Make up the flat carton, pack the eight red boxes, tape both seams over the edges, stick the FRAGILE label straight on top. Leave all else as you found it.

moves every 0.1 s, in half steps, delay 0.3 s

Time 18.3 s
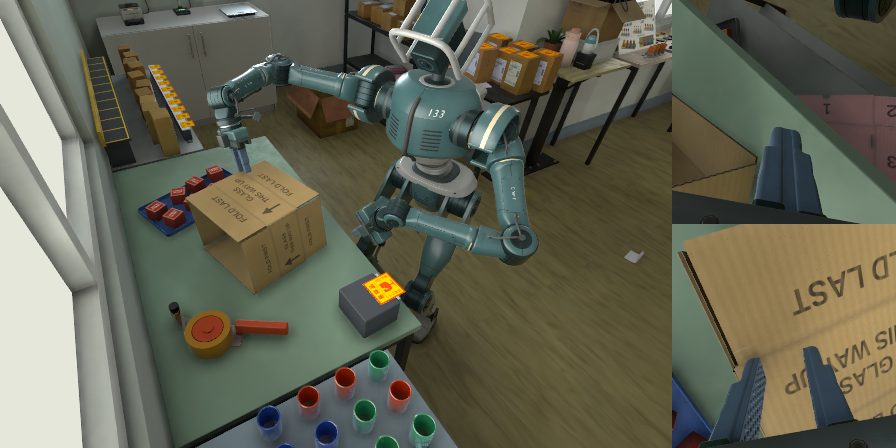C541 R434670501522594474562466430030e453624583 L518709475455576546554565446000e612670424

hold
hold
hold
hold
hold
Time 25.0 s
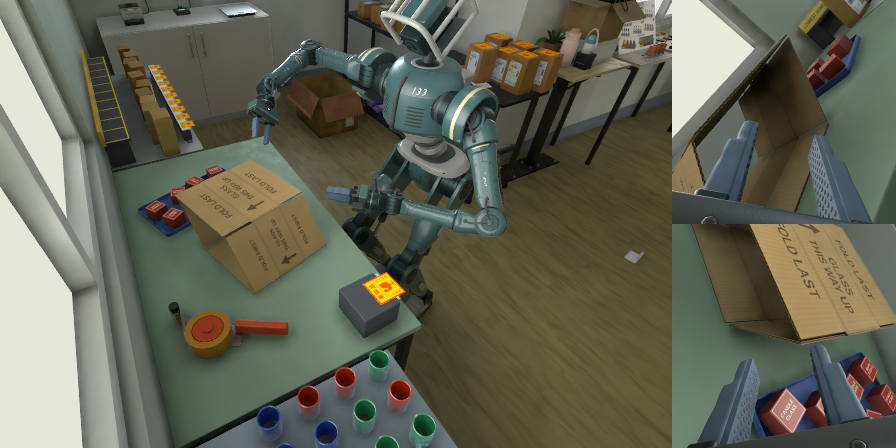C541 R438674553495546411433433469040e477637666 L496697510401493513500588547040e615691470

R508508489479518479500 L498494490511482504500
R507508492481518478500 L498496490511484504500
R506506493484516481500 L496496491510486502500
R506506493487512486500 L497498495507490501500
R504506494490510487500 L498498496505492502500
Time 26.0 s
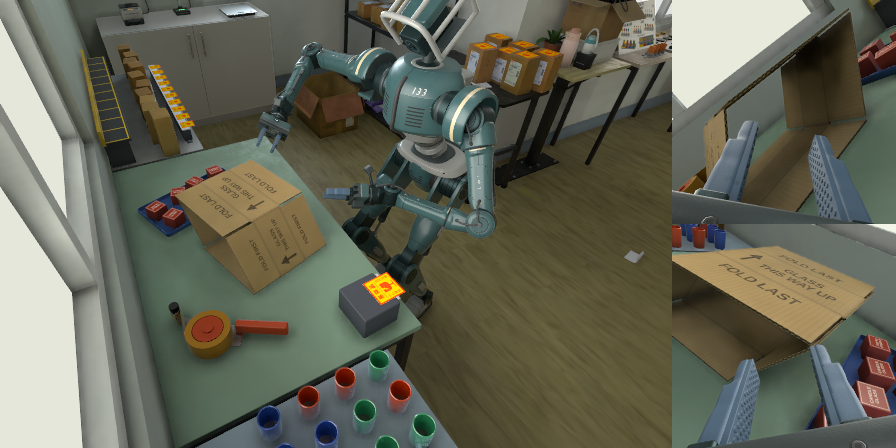C541 R441679549478523405409459511040e479642668 L494695506402489484482578560040e613699478

R502502499496504495500 L498500496503496501500
R500504500496504495500 L498500496503496501500
R499502498495506494500 L499498498503496501500
R500504500495506494500 L499498498502496499500
R502502499495506494500 L499498498503494501500
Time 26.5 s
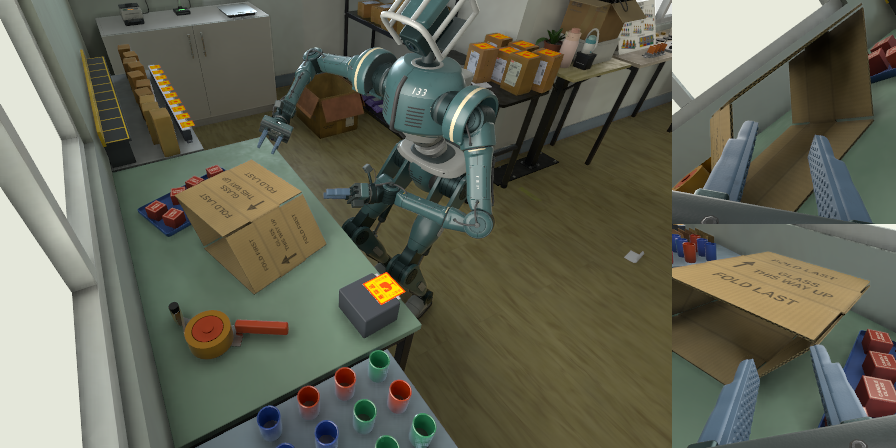C541 R442679549476521405408465516040e480646668 L494695505403488481479576561040e612700479

R503508496490510487500 L497498495507490501500
R504512494481516478500 L498498490509484500500
R504516494479520474500e550606490 L498496490510482502500
R504514494479520474500e551596483 L498498490512480501500
R504514494480520476500e552588478 L498498490512480501500
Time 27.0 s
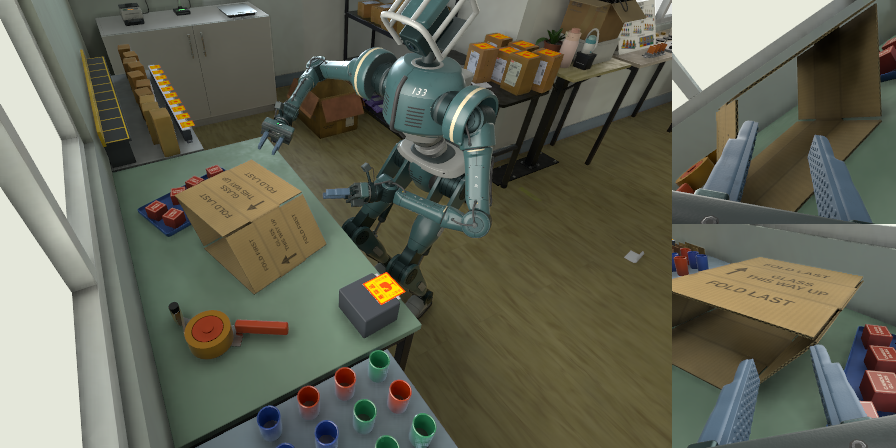C541 R443681548470517406406476525040e486663669 L493694504404489473474573563040e610703483

R506516493479520474500e553584471 L498498490512480501500
R505514491479518474500 L497498488511482499500
R505516491480518476500 L497498488509482500500
R505518491478520477500 L498498490509480500500
R505518491477520475500 L498498490509480500500
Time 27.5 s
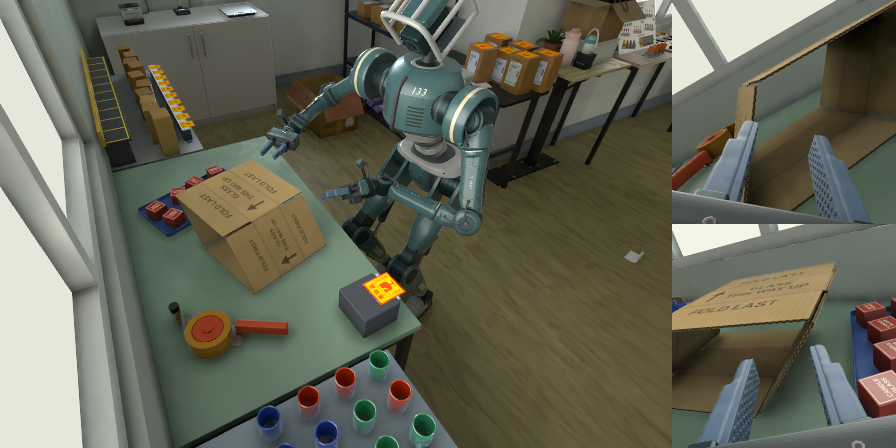C541 R443684546457508410410503543040e498683664 L493693501410491456462567564040e607707490

R503518492478518477500 L498498490509480500500
R503518492478518477500 L498500490509480500500
R504520494478520477500 L498500490511480499500
R500518491476520478500 L495500489509482500500
R486516480481516483500 L484500481506488499500
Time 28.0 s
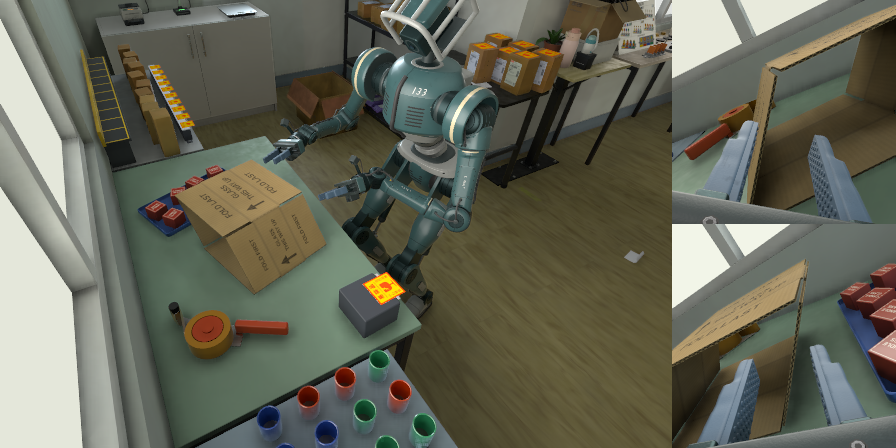C541 R444689544443502418423533555040e516702651 L492693498420495440450561561040e601710499

R477512471485512487500 L474498472504492498500
R484506479492506493500 L480498481
L493500494
R500500500
hold
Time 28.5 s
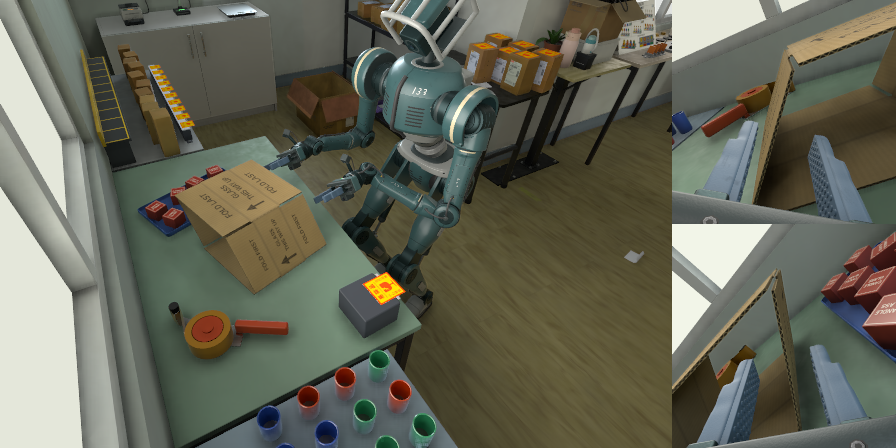C541 R442693540430500428440556558040e532712631 L489693494429500429442558558040e594711504

hold
hold
R486498484496502497500 L489502481496500497500
R470496470495502494492e483508450 L477504460494502496492
R461498459e470506446 L464504451
R457500456499500498463e460500452 L456502454499500498461
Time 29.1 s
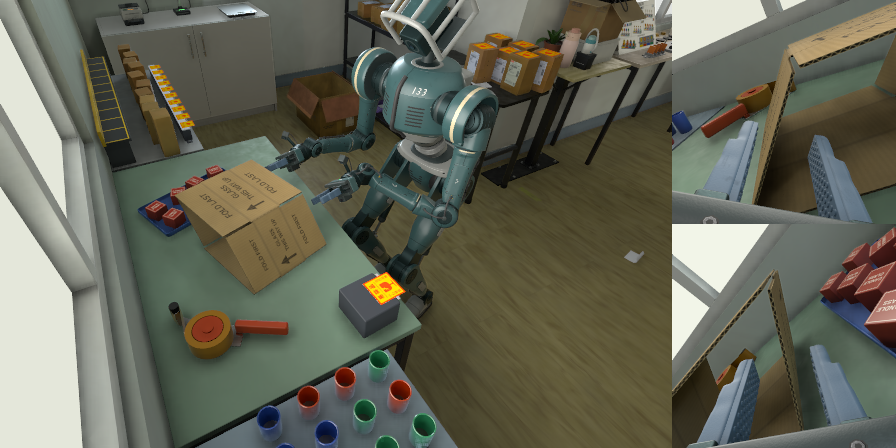C541 R441694539430500429441557557040e532713629 L488693493430500429442558558040e593711504

R460500461e462498461 L459500464
R469500471e470498470 L469500472
R483500483e483498483 L483500483
Re496500495
hold
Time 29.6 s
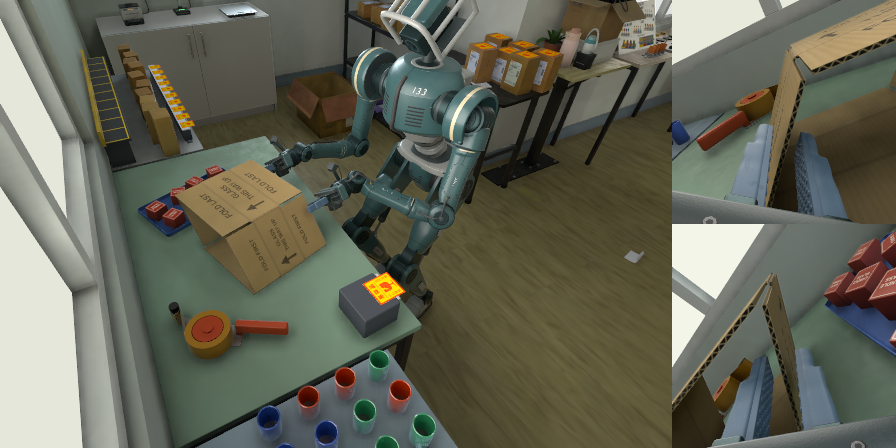C541 R431693529429500429444560556015e523713617 L479693481429500429443560556014e587708499

hold
hold
L499500503e495490480
Le484472448
L498500501500502500500e478458429
L498502501e473452429
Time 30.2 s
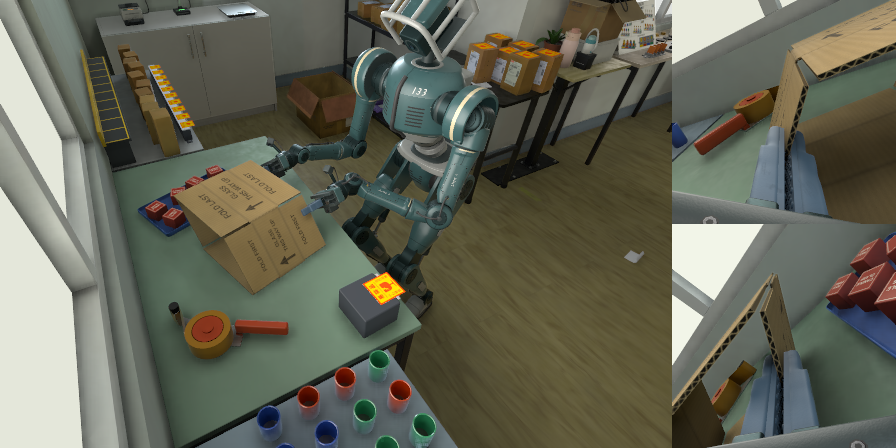C541 R429693527429500429444560557003e521713614 L477693479429500429444561556002e585706496

Le469448435
L499500503e468442440
Le465440448
Le463438453
Le462434461
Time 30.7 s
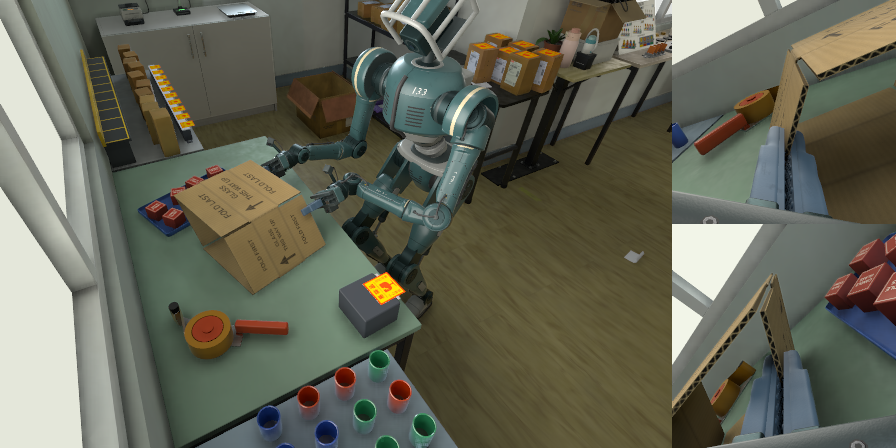C541 R429693527429500430444560557003e522713614 L477694479430500429444561556002e580696481

Le461432468
L497500504e459432475
Le458432482
Le456430490
L497500504500504500500e456428496
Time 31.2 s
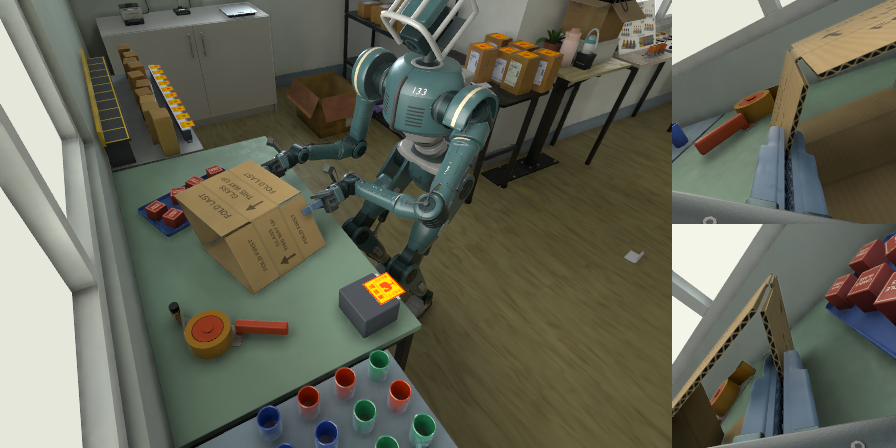C541 R429693527429500430444560557003e522713614 L477693479430500429443561556002e569679470

Le455428503
Le456428510
L497500504e454430519
Le456432525
Le456436534
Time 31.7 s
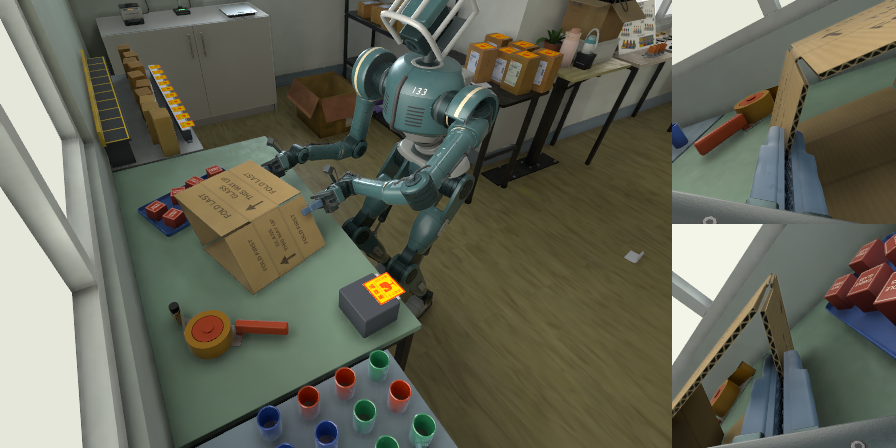C541 R429693527429500430444560557003e522713614 L477694479430500429443561556002e555656468

R504488498504500498500 L499488503504502500500e468430526
R507466501513500499500 L504466503513502499500e492434502
R509448500519498498500e492500497 L507450501520502500500e516442482
R509444500521498497500e467494491 L507448501522502499500
R508448498521500497500 L504448500522502499500
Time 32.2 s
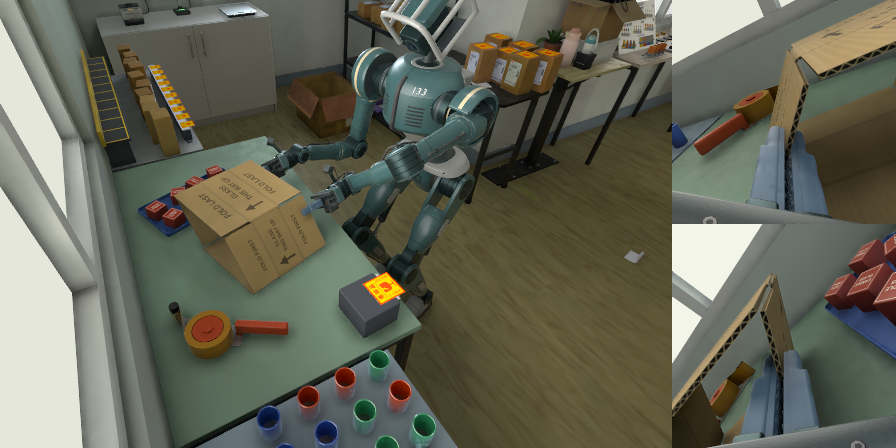C541 R430691527428503430445559559003e522713612 L477692479430502429444560557002e546637473

R506448499521500497500 L504446500520502500500
R506450499519498498500 L504450500520502500500
R508458498518498496500 L504456500520500500500
R508462498520498495500 L504460498519498498500
R508462498520496495500e454480473 L504462498522500499500
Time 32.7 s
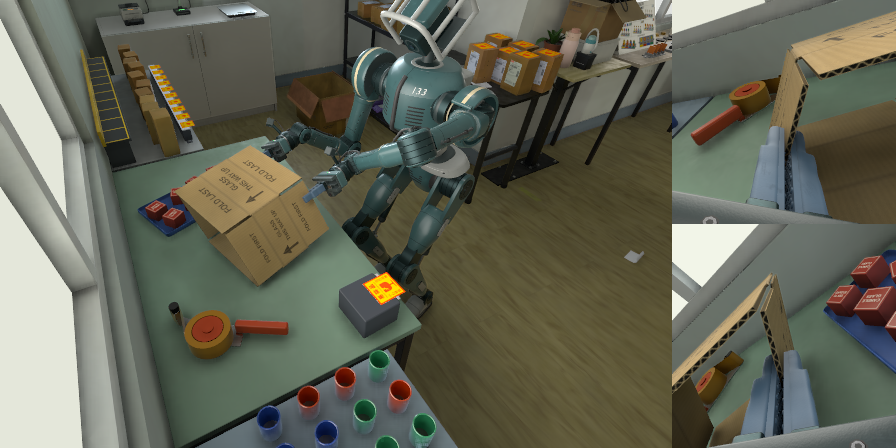C541 R432678527429517432445548569003e514711609 L479679479430517431445549568002e553627467

R507464497519496498500 L503464496520500500500
R507466497519496498500 L503466496520498500500
R505468497520496495500 L503468496519498498500
R506468495520494495500 L503468496519498498500
R506470495518494496500e443460491 L503470496520496500500
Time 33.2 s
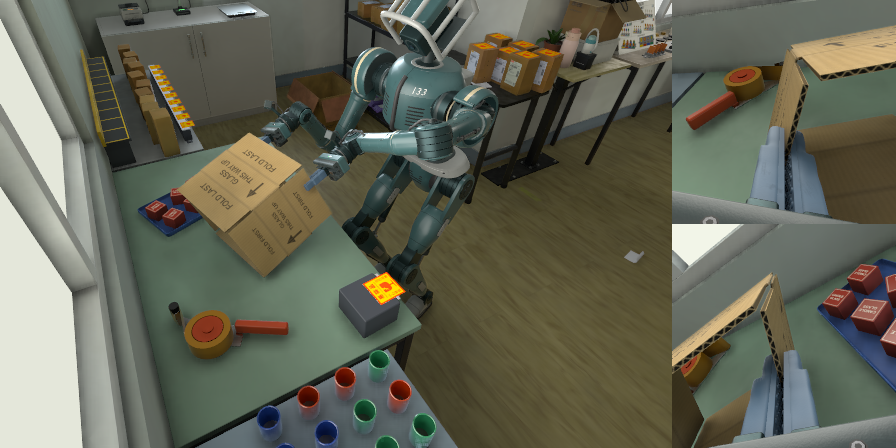C541 R434667527431532435445535576003e501706603 L480668478432532434445536575002e561620462

R505472496518494496500e441456497 L501472497519496498500
R505474496520494495500e447456492 L500474496519496498500
R506474495520494495500e448452493 L502474495521496497500
R506476493517492494500e447448500 L502476495519496498500
R504478494517492494500e451446503 L500478496519494498500
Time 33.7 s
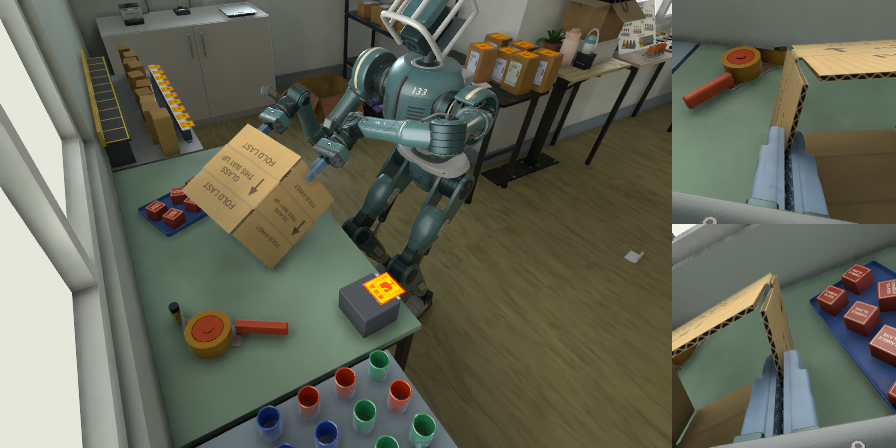C541 R435659526435546440443522579003e486696598 L481660477435546439442523578002e567615460

R504480494517492494500e456446501 L498478496519494498500
R506480495517492494500e461446501 L499478494519494498500
R506478493521490492500e461438496 L499480494522494494500
R505474491527488487500e458420491 L498476492529490491500
R503476492527490483500e463416487 L496478491528492485500
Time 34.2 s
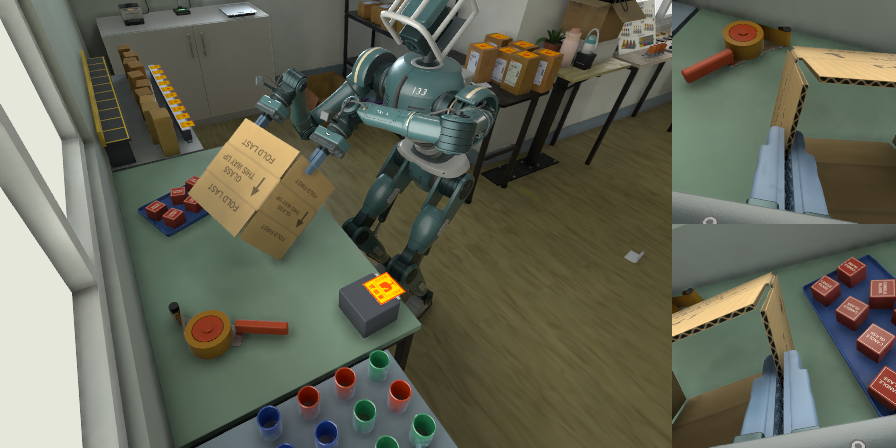C541 R436653525440559446439509579003e473682598 L482653476441559445438511578002e571613458

R501482493523496478500e474426481 L495480494524498480500
R500486496521500475500e482434480 L491486495523502478500
R500490496519502474500e486438484 L489490496520502477500
R497496495519502474500e487436495 L489496496520502477500
R497502495519502474500e488432499 L489502496520502477500
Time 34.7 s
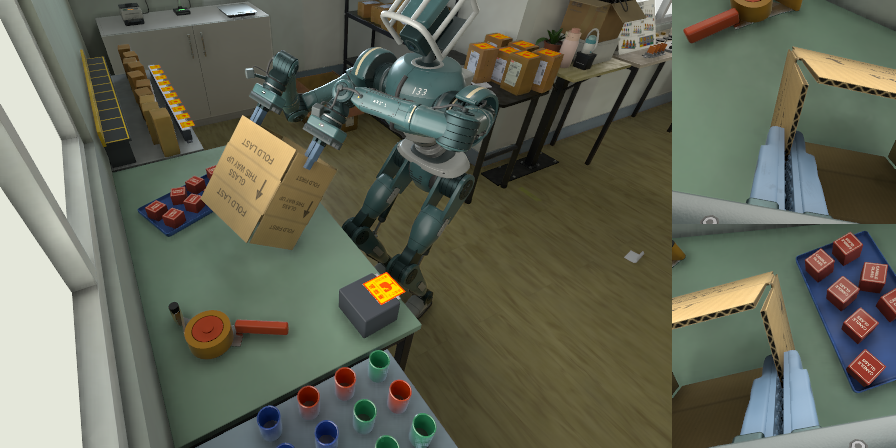C541 R437648523452578459434499575003e463661595 L482648473453578458434501575002e571611459

R497506495519502474500e493436494 L489508496520502477500
R498510496519502474500e498444490 L489512496520502477500
R498516496519502474500e501452484 L488518497520502477500
R497522495518502472500 L488522497519502475500
R497528495518502472500 L488528499519502475500
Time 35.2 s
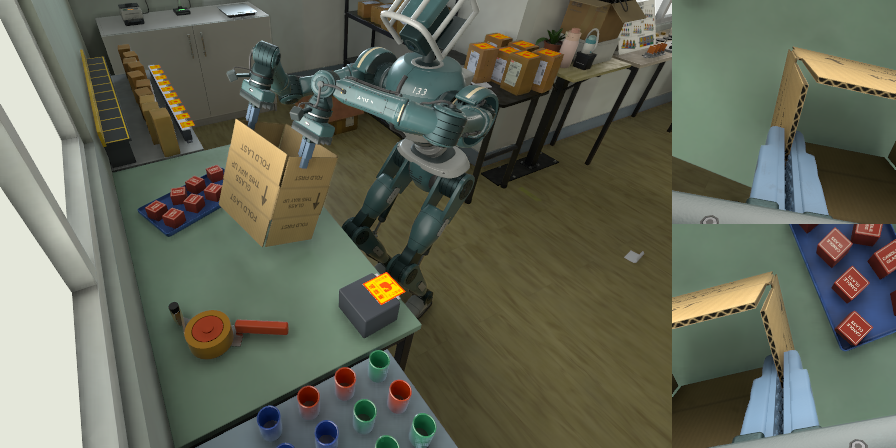C541 R436647523474595480436499577003e459640591 L479647472475594479436500577002e562611465

R498532496519502474500 L488534499519502475500
R499528498514502478500e508466485 L491530500516500482500
R501518497e503478496 L496520502
R503508496e500496504 L499510503
hold
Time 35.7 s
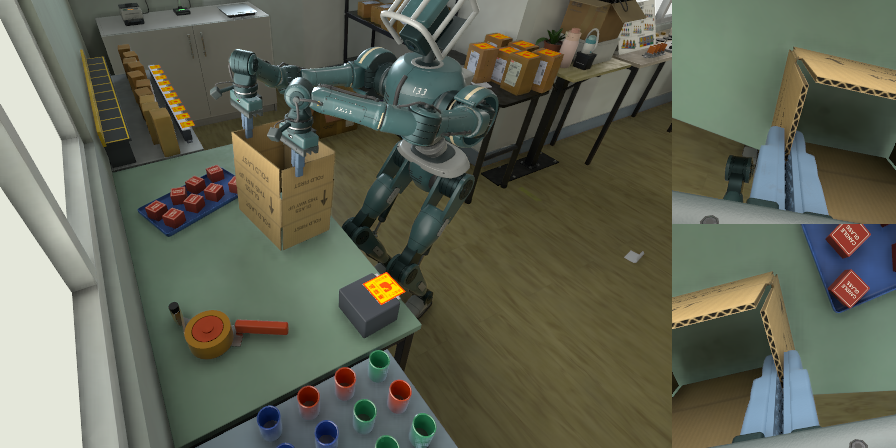C541 R434654522497600500438499578003e462631585 L476654470498600498438501579002e549616474

hold
hold
R503506496 L498504501
R503510496 L498510501
R503512496e498500505 L498514501
R503512496e498494510 L498514501
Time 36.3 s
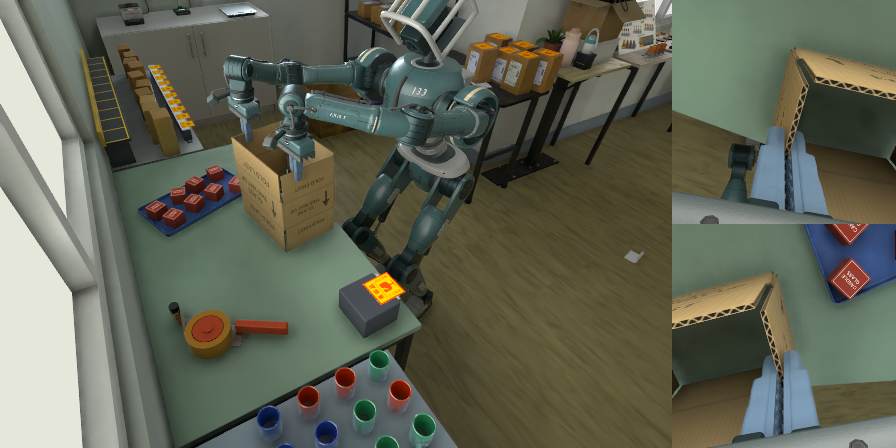C541 R434655522499600501438499578003e462630586 L476655470500600499438501579002e549617474

R503512496e498498505 L498512501
R500498500500500500500e500502496 L500498500500500500500
R501498497499500498500e501504497
L500500500
hold
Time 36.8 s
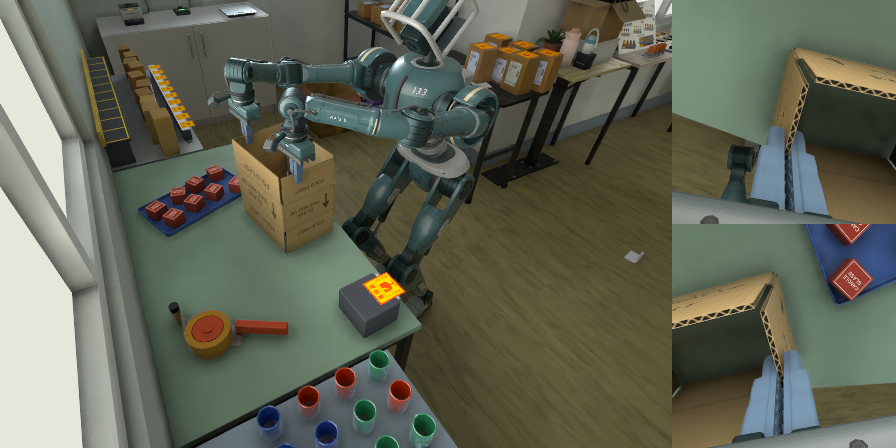C541 R434657523499600501438499578003e461629587 L476657470500600499438500579002e549618474

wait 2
L498500501
L497500504 B500500501
R504500503 L496500506501500502500 B501499503
R504500509499502498500 L496500511 B502498506
R504500514498504496500 L493500514503502501500 B503497508
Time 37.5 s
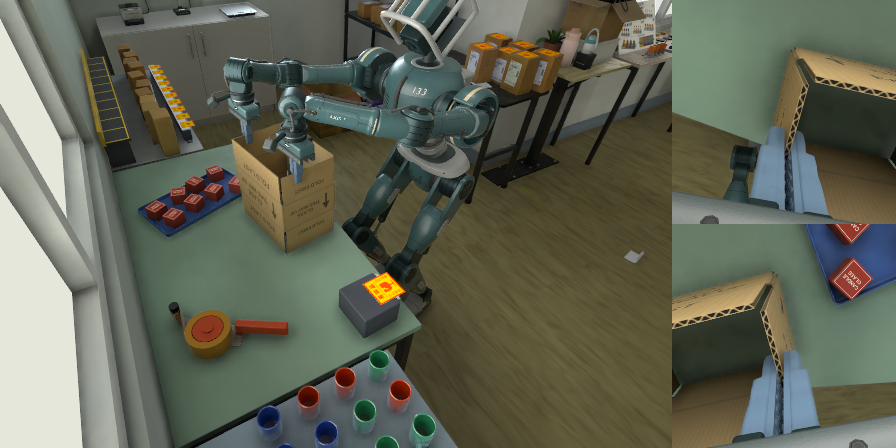C541 R434657523499600501438499578003e461629586 L476657470500600499438501579002e549617474

R504502518498506496500 L492500517503504501500 B504497510
R507502523497506499500 L492500521501504502500 B505496512
R506500528497506499500 L491500524501506502500 B505495514
R505498531499506498500 L490500527503506501500 B506495516
R506500532499508498500 L489500529503506501500 B507495518
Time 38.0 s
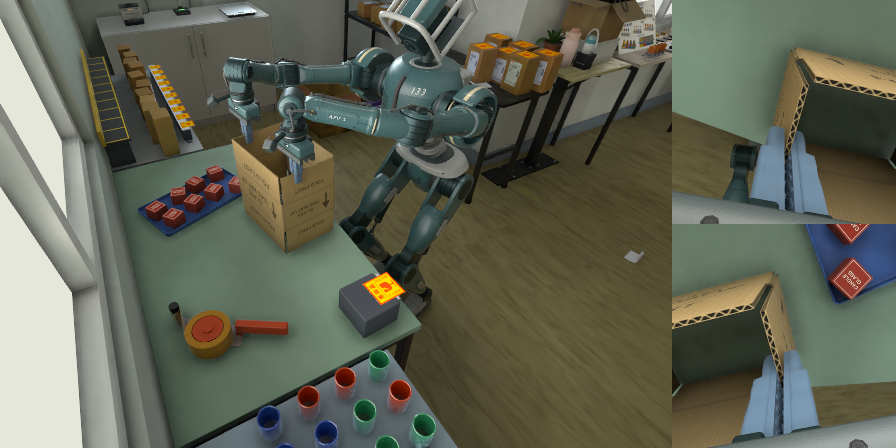C541 R434657523500600501438499578003e458630587 L476657470500600499438501579002e549618474

R507502534499508498500 L489502529501508502500 B507494520
R507500539496510497500 L487502535501508502500 B508493521
R507498543496510497500e489502547 L487500537501508502500 B508493521
R507500543499510498500e491500551 L487500537503508501500 B508493522
R510500544499510498500e492504548 L488500536503510501500 B508493523
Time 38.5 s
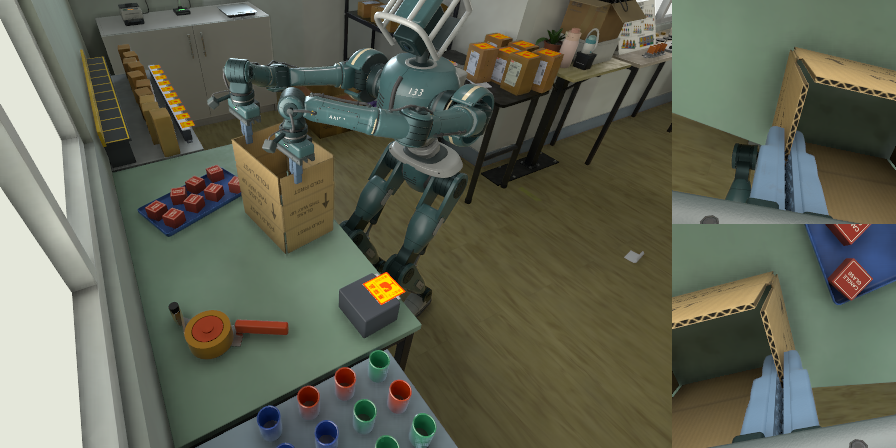C541 R434657522499600501438498578003e448634589 L476657470500600499438501579002e549618475

R510500544497510499500e492502548 L488500536503510501500 B509493523
R508500545496510497500e492504550 L487500537503508501500 B509492523
R507500543498510496500e493502547 L487500537503508501500 B509492523
R507500543499510498500e494500545 L487500537501508502500 B508493523
R509500542497508499500 L488502536501508502500 B508494522
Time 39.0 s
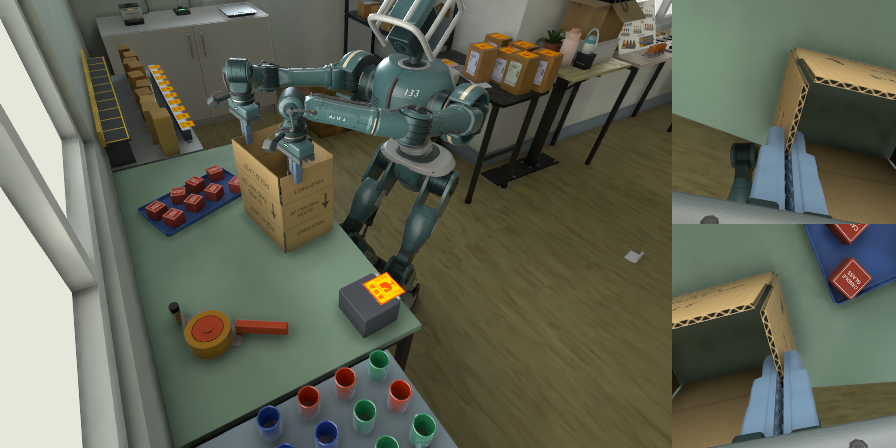C541 R434657523499600501438499579003e438634590 L476657470500600499438501579002e548618476

R510502540497508499500 L489504534503508501500 B507494521
R508498536499508498500 L488500532503508501500 B507494519
R506498532499508498500 L489500529503508501500 B507494518
R505500531496508497500 L490500527503506501500 B506494516
R506500526496506497500 L490500525501506502500 B505495514
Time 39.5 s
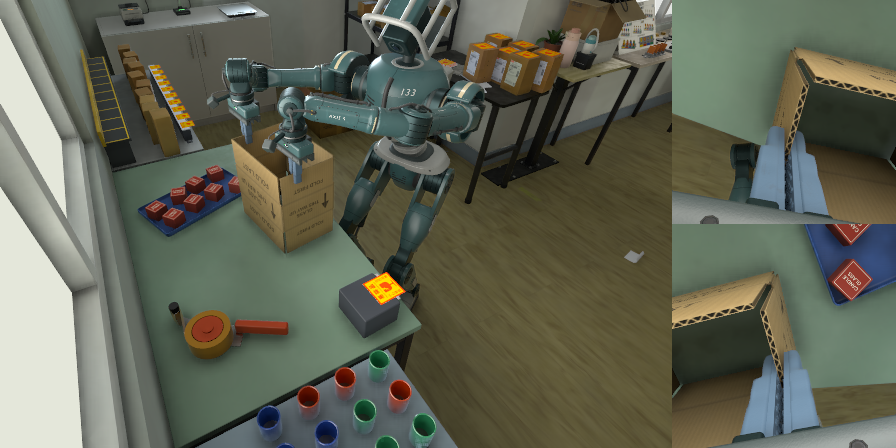C541 R434657523499600501438499579003e429634589 L476657470500600499438501579002e548617476

R505500524497506499500 L491500524501504502500 B505496512
R506500517 L493500519503504501500 B504497511
R503500512498504496500 L495502513 B503498509
R504498509 L495500513503502501500 B502498506
R504498505
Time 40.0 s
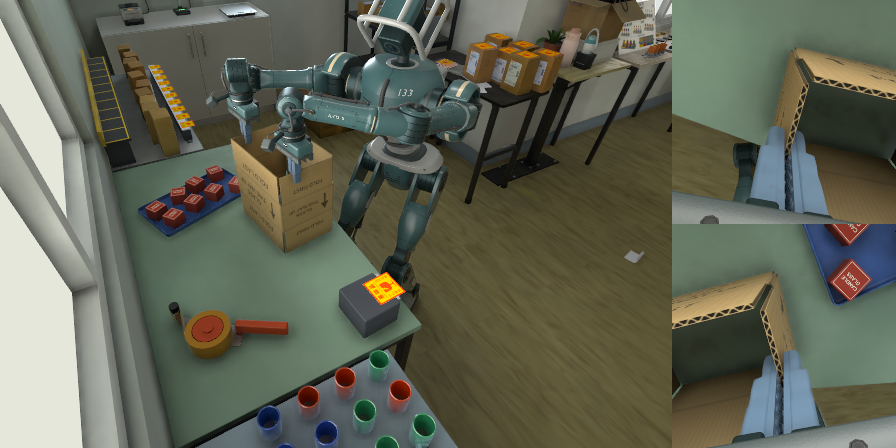C541 R434657523499600501438499579003e424635589 L475657470500600499438501579002e548617476

R503500501
R504500498497500499500
hold
hold
R501500497497500499539 L497502504503500501540
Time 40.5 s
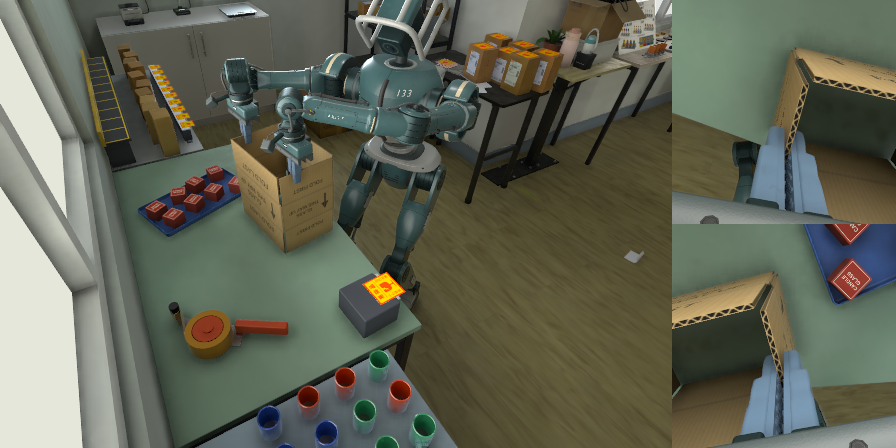C541 R434657523500600501438499579003e423635589 L475657470501600499438501579002e548617476

L497502504503500501540
L500500500501498502540
L502500499501498502533
hold
hold
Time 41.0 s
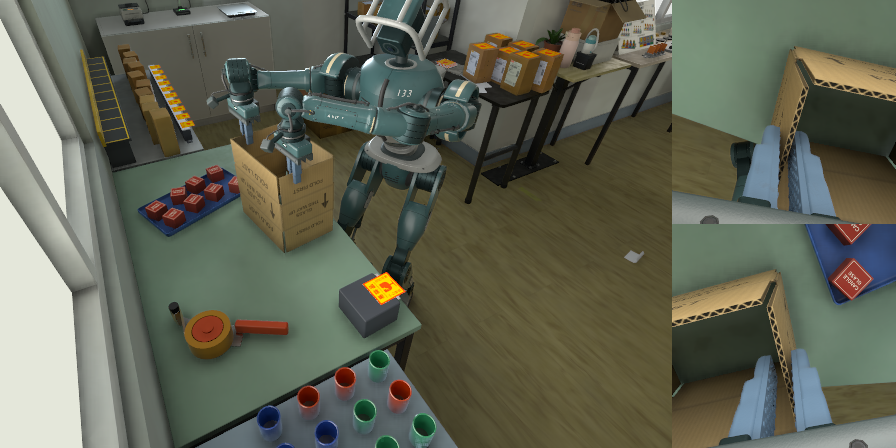C541 R434657523500600501438499579022e423635589 L475657471500600500439500579018e548617476

hold
hold
hold
R507502488494500496500e500492504 L516506521504498505500
R519506474486498489500e500490509 L543514548512496507500
R527504468486496489500e501486502 L535510552515498508500
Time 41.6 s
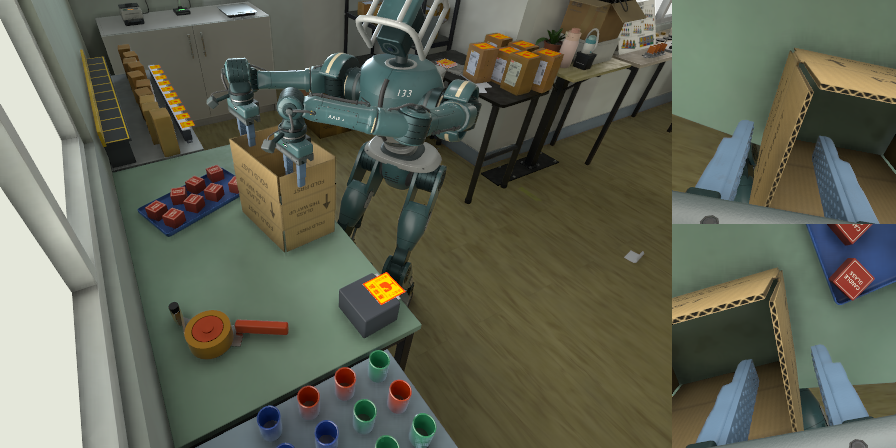C541 R434657523500600500438500579042e423635589 L475657471499600500438500578046e548617476

R524500467490498493500e501482493 L502502541513500509500
R522498467490500493500 L480498534514500511500
R523500469487500491500 L477498531520500515500
R527506468486500489500 L477502531525500519500
R530514464483500488500 L474510534527500520500
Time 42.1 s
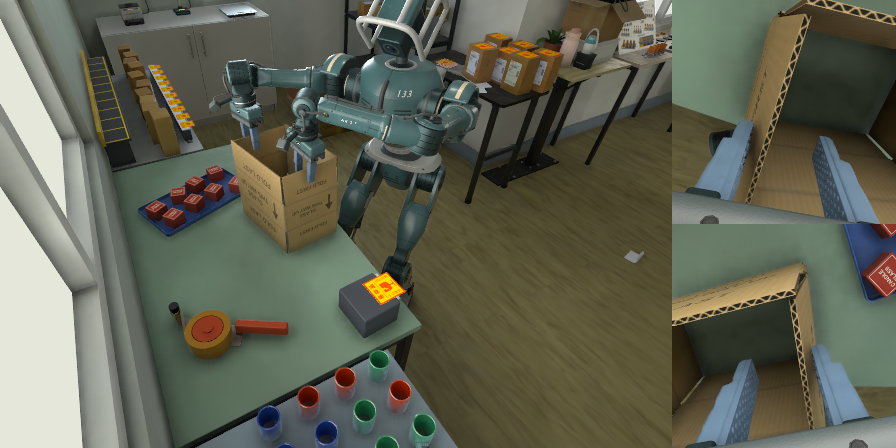C541 R439658516507599491437511577042e423632588 L479659481492599509437487577047e556621469

R528524465486500489500 L473518532528502522500
R526530470489500492500 L477524531528502522491
R521538475 L485528520528502522500e525552482
R516542482 L492534511528502522487
R510540489 L497538504522500518500
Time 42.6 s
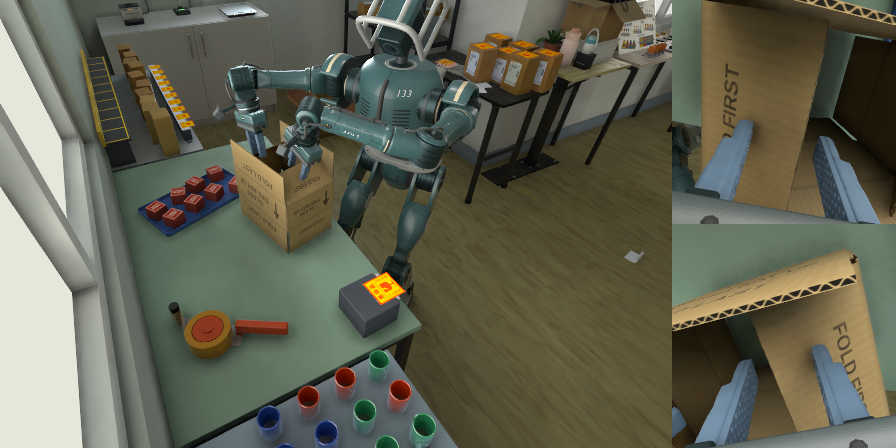C541 R445662508516597480439525575042e423635587 L473661488475592530441461571047e559632465

R507538492499500498540 L500540500515500513500
R508526489499500498540 L501530497509500505500
R511514486500500500540 L501516497
R512504483500500500540
R513498481500500500540 L501508497
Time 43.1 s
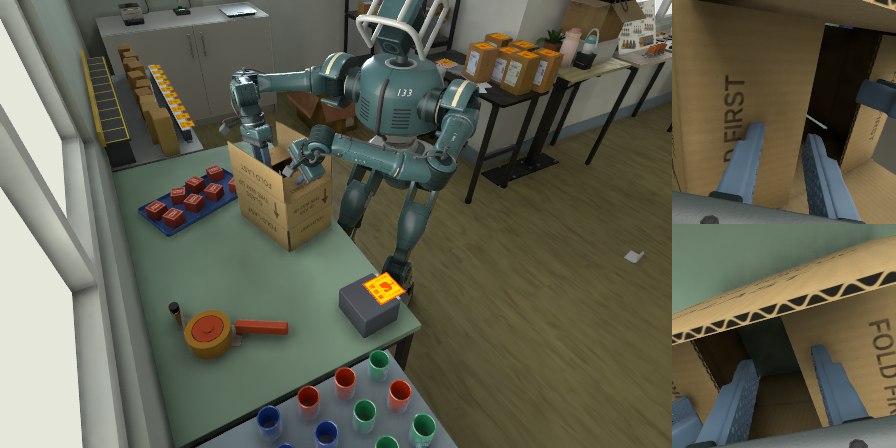C541 R449671504517596478440528575050e424639586 L472669490461579547450439562030e566643462

R515500480503500501532
R517502479507500506500
R518508478514500511500
R518514476523500516500 L499506498
R515516480523500516500 L509488487500502500500
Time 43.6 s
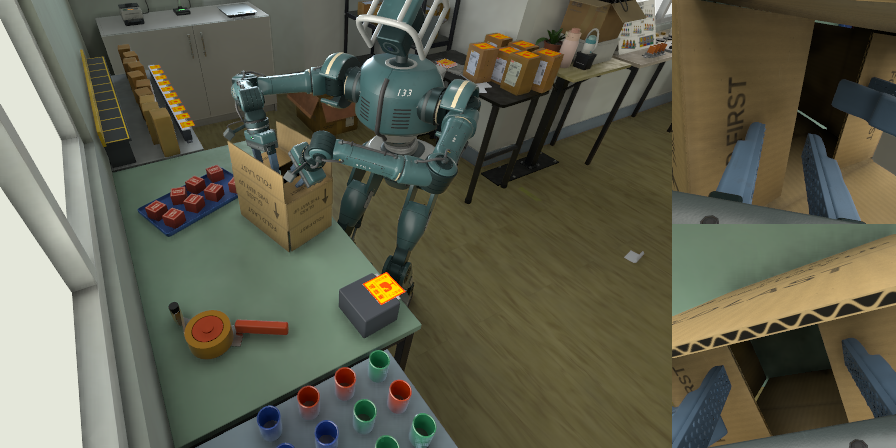C541 R453671499516597480439525575095e425638578 L472670490461579547450439561030e566644462

R509514487518500516500e515486451 L525464473
R505510496511500510500e508490474 L535442475499490498500
L534424488499478498500
L534418497499470498500
R498504501 L535420499499468498500e542448487
